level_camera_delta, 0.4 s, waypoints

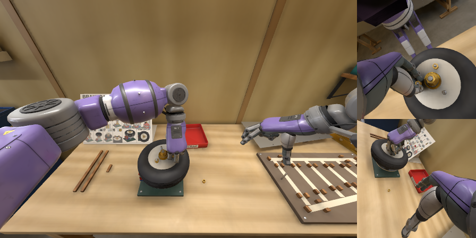R 266 290 252, 0 100 0, -71 0 71, 96, tips 15 -12 123, 23 106 124, 6 106 125, -10 40 66. L -21 364 301, -3 97 25, -11 -26 96, 6, tips 17 -37 124, 25 -59 126, 6 -58 125, -10 -43 56. Base. Head 0 34. Camera 1360, 0 56 83, 100 0 0

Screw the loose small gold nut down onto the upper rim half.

R500500500500500500500t500500500i500500500m501500500r500500500 L500497501501425500509t500505500i500495500m500496500r500501500 B499500500 E498500
